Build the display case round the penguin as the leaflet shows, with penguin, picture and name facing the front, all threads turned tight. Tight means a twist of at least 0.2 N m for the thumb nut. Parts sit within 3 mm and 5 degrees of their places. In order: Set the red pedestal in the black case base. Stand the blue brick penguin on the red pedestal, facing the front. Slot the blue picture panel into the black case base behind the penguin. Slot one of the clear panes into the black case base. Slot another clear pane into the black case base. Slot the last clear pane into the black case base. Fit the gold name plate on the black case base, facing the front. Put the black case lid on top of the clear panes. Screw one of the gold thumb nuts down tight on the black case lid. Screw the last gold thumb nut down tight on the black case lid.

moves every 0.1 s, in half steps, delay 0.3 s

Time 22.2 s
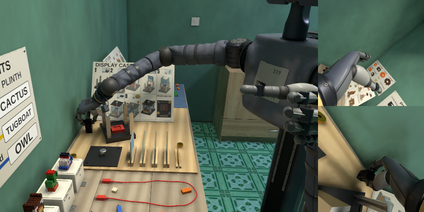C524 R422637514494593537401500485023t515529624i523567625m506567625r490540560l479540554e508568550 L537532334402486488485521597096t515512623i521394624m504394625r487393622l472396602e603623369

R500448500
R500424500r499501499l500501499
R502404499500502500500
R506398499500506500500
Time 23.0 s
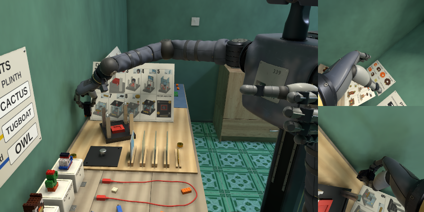C524 R424611513496593537400499490023t515529624i523567625m506567625r490542557l478541551e509559553 L537532334402486488485521597096t515512623i521394624m504394625r487393622l472396602e603623369

R529478495502540499500
R529486495500538500500
R530492497500538500500
R532496496502540499500
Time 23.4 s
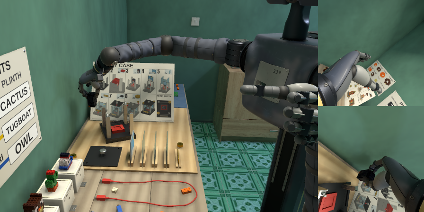C524 R430603512506593537401499517023t515529624i523567625m506567625r490542556l478542551e507555550 L537532334402486488485521597096t515512623i521394624m504394625r487393622l472396602e603623369

R532498496501540497500
R529500495499538498500
R530502497500538500500
R531504499502538499500
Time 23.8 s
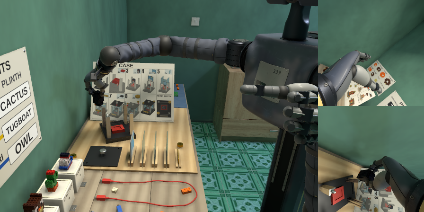C524 R437602512516593534410500545023t515529624i523567625m506567625r490542556l478542551e505555545 L537532334402486488485521597096t515512623i521394624m504394625r487393622l472396602e603623369

R530508497502538499500e491496480
R530512497500538500500e492488482
R532514496500538500500e495482482 Le503498501
R533520498499538498500e496484484
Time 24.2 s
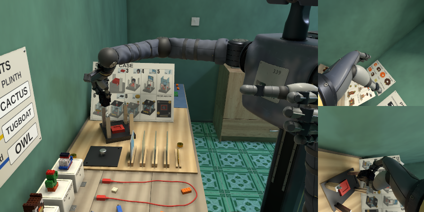C524 R444603511525593528427500568023t515529624i523567625m506567625r490542556l478542551e504556541 L537532334402486488485521597096t515512623i521394624m504394625r487393622l472396602e603623369

R531532499499538498500e497492486
R529544498500536500500e494504485
R522560499502528499500e496506484 Le504498503
R516568500501518497500e494506485
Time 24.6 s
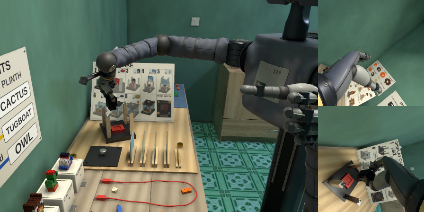C524 R451608510532593519449500586023t515529624i523567625m506567625r490542556l478542551e503553538 L538532334402486488485521597096t515512623i521394624m504394625r487393622l472396602e603623369

R507552501500510500500e495504487
R502532499e495502491
R500516500e497496495
R500506500e500490496 Le500498500
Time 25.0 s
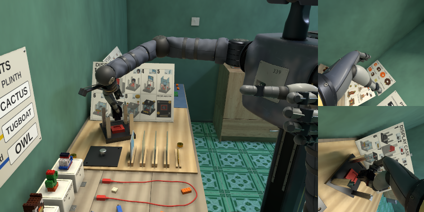C524 R455620509535593515462499593023t515529624i523567625m506567625r490542556l478542551e502555535 L537532334402486488485521597096t515512623i521394624m504394625r487393622l472396602e604623369

Re501486497
Rt500515496m500493498r500501500
hold
hold
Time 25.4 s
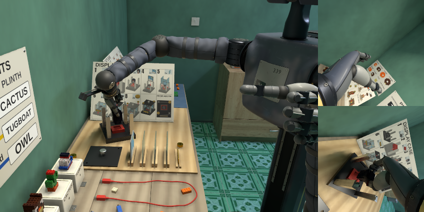C524 R455623510534593514463499593023t515529624i523567625m506567625r490542556l478542551e501553534 L537532334402486488485521597096t515512623i521394624m504394625r487393622l472396602e604623369

hold
R500512500499498498500
R499522498
R498528496
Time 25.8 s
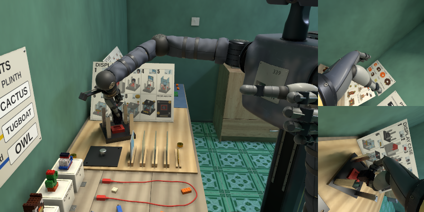C524 R455623509534593514463499593023t514529624i523567625m506567625r490543556l478542551e501553534 L537532334402486488485522597096t515512623i521394624m504394625r487393622l472396602e603623369

R499524498
R500520500
R500514500
hold
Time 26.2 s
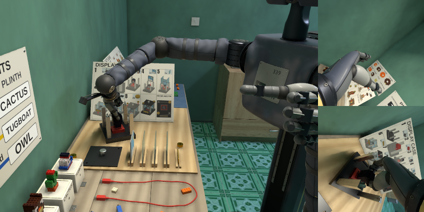C524 R455628509535593514462500592023t514529624i523567625m506567625r490543556l478542551e501556533 L537532334402486488485521597096t515512623i521394624m504394625r487393622l472396602e603623369

R502506499500498500500t504515495
hold
hold
hold
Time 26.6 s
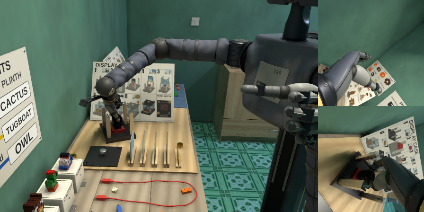C524 R455629509535593515462500592023t513529624i523567625m506568625r490543556l478542551e501556532 L538532334402486488485521597096t515512623i521394624m504394625r487393622l472396602e603623369

R502498499
R502490499
R500480500
R498472501e501480502
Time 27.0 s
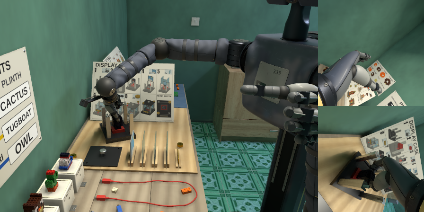C524 R455629509535593515461500592023t514529623i523567625m506568625r490543556l478542551e501556533 L538532334402486488485521597096t515512623i521394624m504394625r487393622l472396602e603623369

R500476500
R502484499
R500490500
R498494501
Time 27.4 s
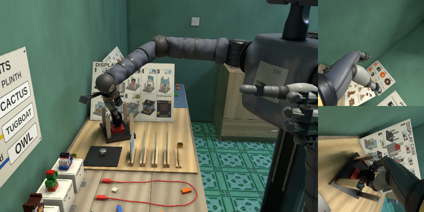C524 R455624509535593515461500592023t515529624i523567626m506567625r490543556l478542551e501553533 L537532334402486488485521597096t515512623i521394624m504394625r487393622l472396602e604623369

hold
hold
R502498499t502514496i499491497m500492497
hold
